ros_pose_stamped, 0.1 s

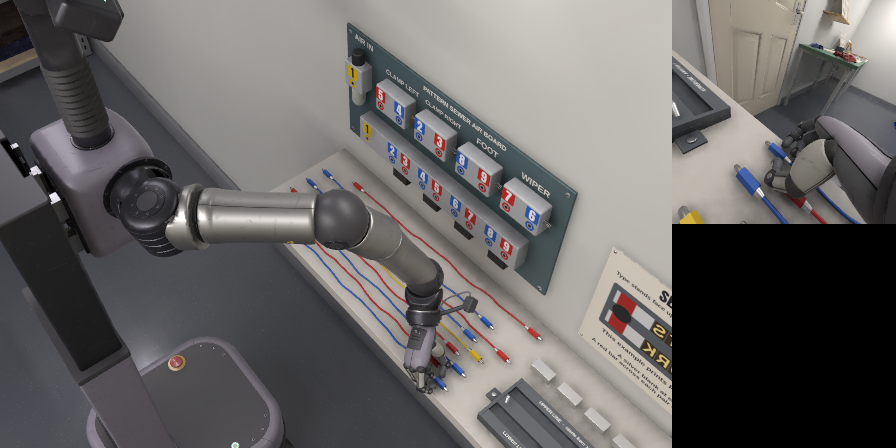R 365 -516 1, 14 -51 -85, -96 -27 0, 9, tips 15 24 90, 15 55 92, 5 37 63, -9 34 55. Base. Camera -143 -952 1269, 36 52 -77, 80 -60 -4
pose: {position: {x: 0.3654, y: -0.5160, z: 0.0008}, orientation: {x: 0.767, y: -0.580, z: 0.220, w: 0.166}}
gripper: {position: 0.0092}
thumb: {thumb_x: 0.0146, thumb_y: 0.0239, thumb_z: 0.0903}
index: {index_x: 0.0147, index_y: 0.0549, index_z: 0.0916}
middle: {middle_x: 0.0052, middle_y: 0.0365, middle_z: 0.0626}
ring: {ring_x: -0.0086, ring_y: 0.0339, ring_z: 0.0554}
base: {forward: 0.0000, left: 0.0000, turn_left: 0.000}

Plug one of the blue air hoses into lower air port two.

pose: {position: {x: 0.3651, y: -0.5159, z: -0.0016}, orientation: {x: 0.766, y: -0.580, z: 0.221, w: 0.166}}
gripper: {position: 0.0091}
thumb: {thumb_x: 0.0145, thumb_y: 0.0237, thumb_z: 0.0903}
index: {index_x: 0.0147, index_y: 0.0547, index_z: 0.0913}
middle: {middle_x: 0.0052, middle_y: 0.0366, middle_z: 0.0621}
ring: {ring_x: -0.0086, ring_y: 0.0339, ring_z: 0.0556}
